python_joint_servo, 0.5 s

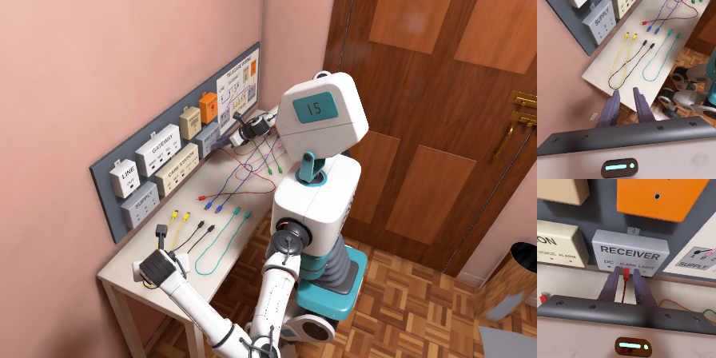R joints -37 135 27 122 45 -40 -83, 584 -267 130, 79 1 -61, 2 -100 0, 31. L joints 99 106 -64 110 -56 95 -35, 328 419 230, 38 -45 -81, -76 -65 0, 31. Torso joints 250. Base. Camera -147 877 1117, 29 -70 -66, -90 -43 6
right.servo_j([-0.644, 2.355, 0.464, 2.125, 0.783, -0.690, -1.442])
right.gripper.move(0.031)
left.servo_j([1.733, 1.850, -1.120, 1.921, -0.970, 1.659, -0.606])
left.gripper.move(0.031)
torso.move(0.250)
base.move(0.000, 0.000, 0.000)

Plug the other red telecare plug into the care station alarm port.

right.servo_j([-0.297, 2.229, 0.342, 2.401, 0.929, -0.794, -1.544])
left.servo_j([1.734, 1.847, -1.118, 1.919, -0.970, 1.661, -0.604])
torso.move(0.249)
